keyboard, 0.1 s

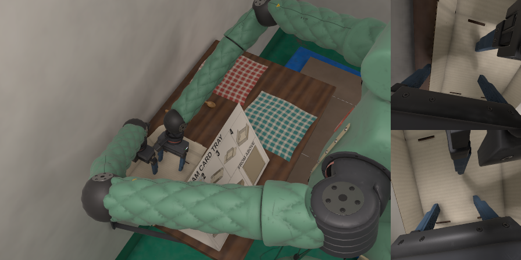R -103 1517 955, -12 97 -23, -88 0 48, 80. L -210 1497 937, 2 100 -1, 85 -2 -53, 110. Base. Camera 1534, 0 81 59, 100 1 0

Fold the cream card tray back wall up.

L> d3 r2 s2
